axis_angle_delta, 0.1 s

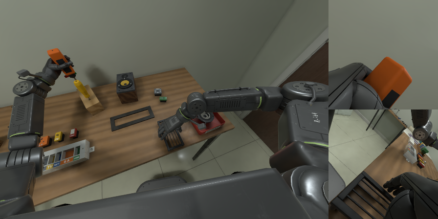R 340 -76 33, 0 0 -100, -20 98 0, 81, tips 12 -10 103, 18 89 104, 4 90 105, -11 90 102, -23 87 86. L 685 354 252, 39 -92 7, -90 -39 -21, 25, tips 21 -3 104, 17 -44 99, 4 -38 92, -9 -36 91, -23 -43 90. Base. Camera 128 -10 523, 59 -9 -80, -15 -99 0

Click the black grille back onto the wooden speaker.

right position: -0.1 0.0 0.0; rotation: 0.83 -0.56 0.06 0.1; gripper: 8.0; thumb: 0.0 0.0 0.0; index: 0.0 0.0 0.0; middle: 0.0 -0.1 0.0; ring: 0.0 0.0 0.0; little: -0.1 0.2 0.0
left position: -0.1 -0.1 -0.5; rotation: 0.07 1.00 -0.01 0.6; gripper: 1.0; thumb: -0.8 -0.7 0.1; index: 0.0 1.5 -0.8; middle: 0.1 0.9 -1.0; ring: 0.1 1.0 -1.0; little: 0.7 0.9 -0.5
base: 0.0 0.0 0.0
